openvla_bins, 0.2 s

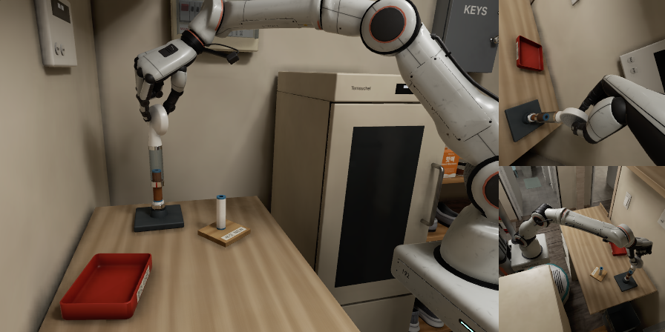R -247 -136 853, -33 77 54, -70 19 -69, 12, tips 22 41 176, 22 86 178, 10 64 89, -14 61 80, -31 59 73. Base. Camera 419, 3 -96 -28

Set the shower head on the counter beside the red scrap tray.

130 97 116 128 129 129 0 128 128 128 128 128 128 128 128 128 128 128 128 128 128 128 128 128 128
